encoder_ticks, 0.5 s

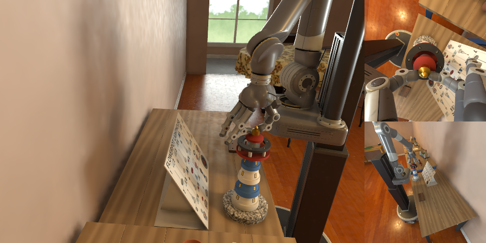R joints -26 -4 39 134 -12 58 12, 193 313 332, 0 0 -100, 82 58 -1, 17, tips 0 -24 156, 30 105 172, 0 16 158, -30 97 175. Torso joints 780. Base. Camera 158 1155 759, 29 -85 -43, -94 -33 1
1748,1998,2495,3571,1915,2711,2188,17,0,-24,156,30,105,172,0,16,158,-30,97,175,780,0,0,2048

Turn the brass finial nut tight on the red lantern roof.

1747,1999,2499,3568,1905,2712,2199,42,0,-32,157,30,120,161,0,34,160,-30,114,165,781,0,0,2048
